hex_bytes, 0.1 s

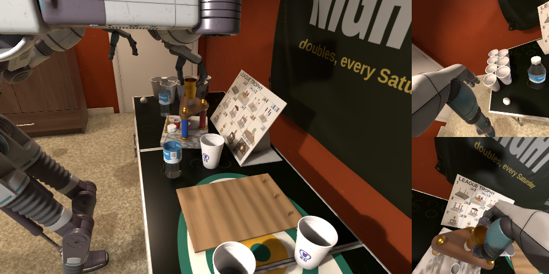R -49 366 1057, 0 100 2, 100 0 -8, 47, tips 23 24 153, 34 91 155, 9 92 154. L -417 340 1365, 1 100 2, -69 2 -72, 119, tips 21 14 152, 30 -130 154, 6 -130 154. Base. Camera 624, 2 52 86, 100 -5 0

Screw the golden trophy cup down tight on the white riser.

8008008007FE7FCAADBAE800800800800800800800800800800800800800800800000800800800800800800800800800800800800
